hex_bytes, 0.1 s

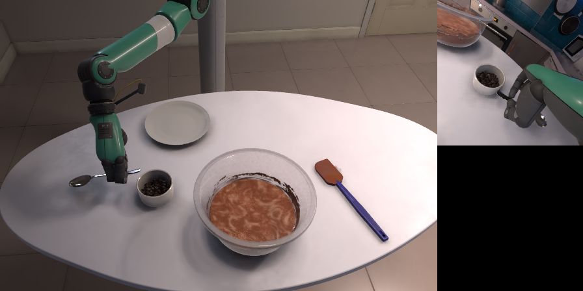R -248 745 610, 3 100 -3, 10 -4 -99, 0, tips 25 43 133, 28 67 135, 9 55 84. Camera 787, 0 72 69, 100 0 0

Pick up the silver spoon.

89983275B8098D2833FFF800800800800800800800800800
